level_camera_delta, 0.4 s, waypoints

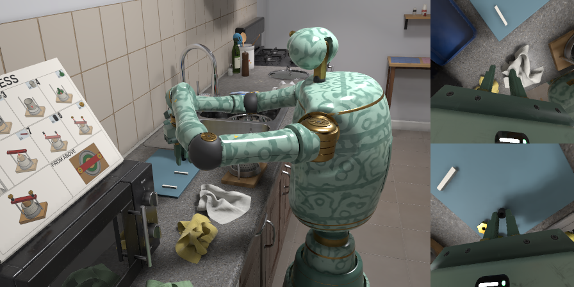R -150 692 1530, -12 99 -12, -69 0 72, 16. L -119 566 1206, -1 100 0, 93 1 38, 30. Base. Camera 726, -1 39 92, 100 4 0

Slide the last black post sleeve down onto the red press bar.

R500491500500500500484 L500500500 B500500500
